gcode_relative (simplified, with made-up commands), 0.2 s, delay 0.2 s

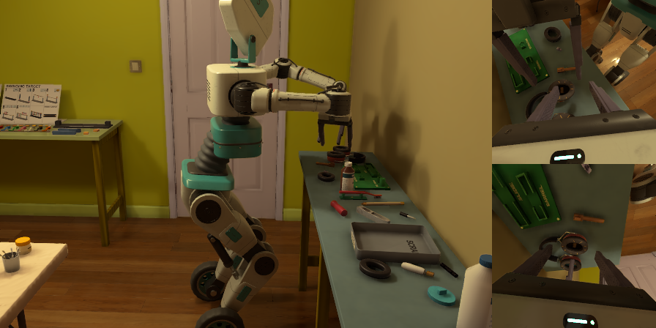R 490 46 87, 22 34 -91, -83 55 0, 108. L 477 104 87, -32 -48 -82, -83 55 0, 76. Base. Camera -210 -1842 608, 15 94 -30, 99 -16 1

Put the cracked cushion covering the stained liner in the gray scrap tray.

T1 G91 G1 X3.0 Y5.4 Z-15.4 A0.0 B0.0 C-0.5 S108.0
T2 G91 G1 X-5.4 Y-6.3 Z-20.2 A0.0 B0.0 C-0.5 S76.4
